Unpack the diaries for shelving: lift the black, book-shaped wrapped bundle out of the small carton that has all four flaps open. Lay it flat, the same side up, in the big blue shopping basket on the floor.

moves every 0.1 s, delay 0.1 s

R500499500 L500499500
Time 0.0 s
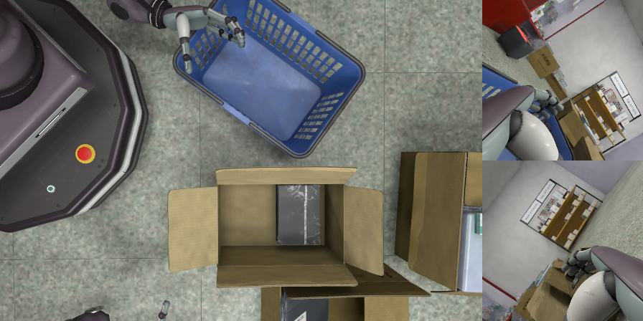C592 R471696147566486574574496433114t515476637i521609641m504609641r487610636l472611618e370633153 L488687304550488414414500450114t515524637i521391641m504391641r487390636l472389618e452618374

Lt500501499i500498499
Lt500507496i500491495m500495497r500498499l500499500
Lt500515491i500484490m500486492r500491495l499494497
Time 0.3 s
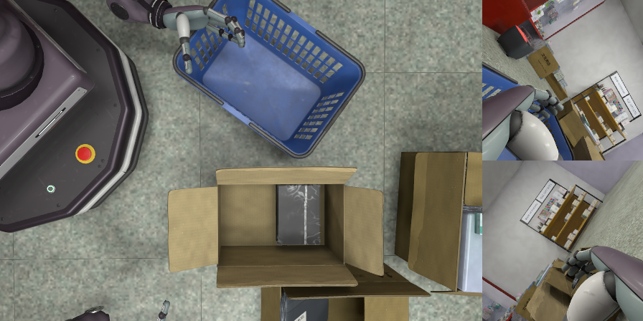C592 R471696147566486574574496433114t515476637i521609641m504609641r487610636l472611618e370633153 L488687304550488414414500450114t515525637i521390640m504391640r487390636l472389618e452618374

L499499500t500519488i500482487m500482488r500487491l499490494
Lt500517487i500489491m500482487r500484489l498482486
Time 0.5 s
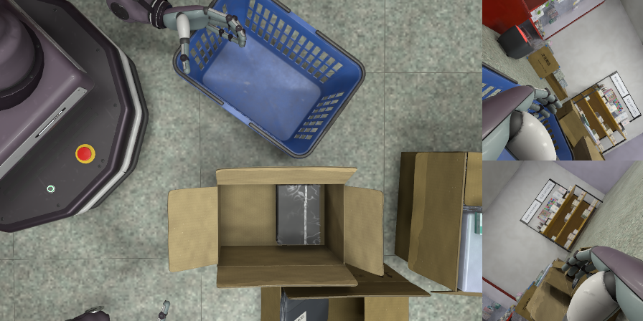C592 R471696147566486574574496433114t515476637i521609641m504609641r487610636l472611618e370633153 L488687304550488414414500450114t515535632i521379634m504382635r487385633l472386616e452618374

Li500491492m500488490r500484488l498487489
hold
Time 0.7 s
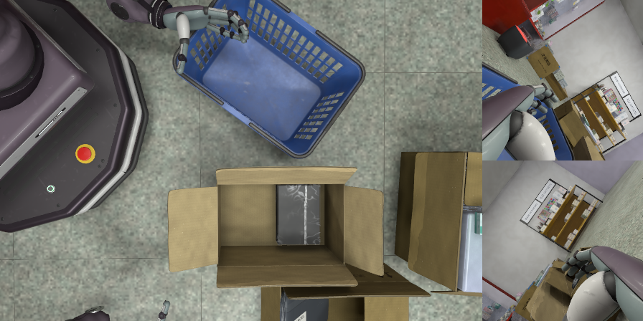C592 R471696147566486574574496433114t515476637i521609641m504609641r487610636l472611618e370633153 L488687304550488414414500450114t515546623i521371627m504370627r487374626l470376610e452618374

Lt500501498r500494495
Ll500496496
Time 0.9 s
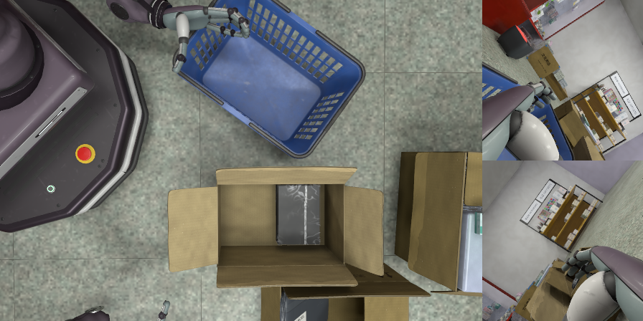C592 R471696147566486574574496433114t515476637i521609641m504609641r487610636l472611618e370633153 L488687304550488414414500450114t515548621i521367624m504366623r487367620l470374608e452618374

L502495496501501500500
L505489489504502500500i500500501m500501501r500501501l499493493
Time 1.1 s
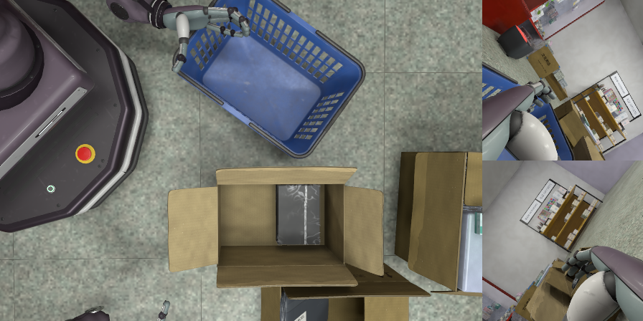C592 R471696147566486574574496433114t515476637i521609641m504609641r487610636l472611618e370633153 L488687304550488414413500450114t515548620i521367623m504366623r487366619l470374607e452618374

L510478477508504500500t500500501l499496496
L515468466511506501500t500499501i500501501l499495495
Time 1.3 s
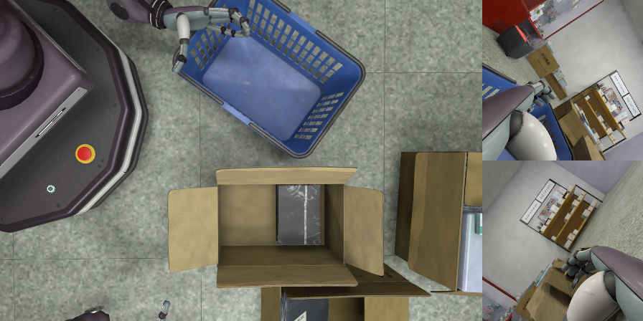C592 R471696147566486574574496433114t515476637i521609641m504609641r487610636l472611618e370633153 L489686302549490413413501451114t515548620i521367624m504367624r487366619l470371605e454614373

L520460457514508501500t500498502
L523454450516509502500t500495503i500503501m500502500r500501501l500497497
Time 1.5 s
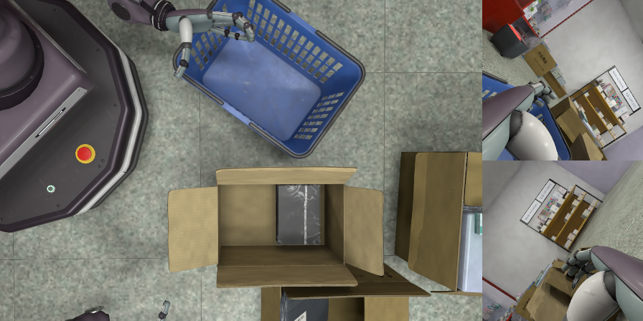C592 R471696147566486574574496433114t515476637i521609641m504609641r487610636l472611618e370633153 L492681297546496411411503454114t515547621i521367624m504367624r487367620l470371605e458607371

L524452446518510502500t500498501i500502501m500501500
L524451444519511502500t500495503i500505502m500503501r500502501l500499499
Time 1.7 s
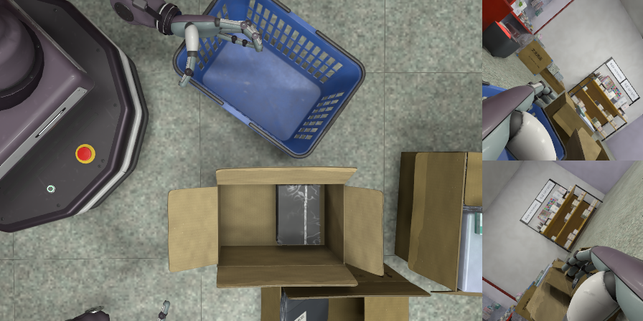C592 R471696147566486574574496433114t515476637i521609641m504609641r487610636l472611618e370633153 L496674288541504409409506459114t515545623i521369625m504368624r487367620l470370604e462595366

L525454442519511502500t500501500i499500500m500499500
L526458440520511502500t500495505i500503502m500501501r500502501
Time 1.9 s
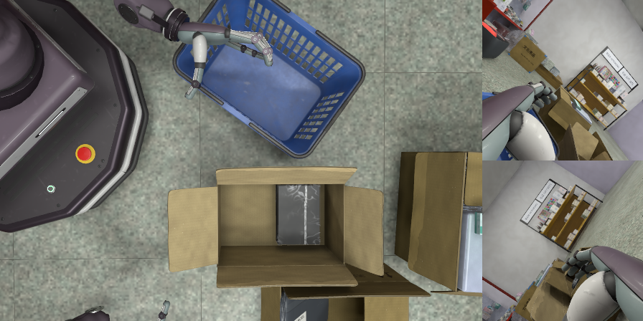C592 R471696147566486574574496433114t515476637i521609641m504609641r487610636l472611618e370633153 L499667279536515408407509465114t515543624i521371626m504369624r487368621l470370604e465583359

L527464436521512502500t500500501i500499500m500499500r500501501l500499499e505433451
L529470433522512501500t500493505i500504502m500503501r500501502l500501500e503441451
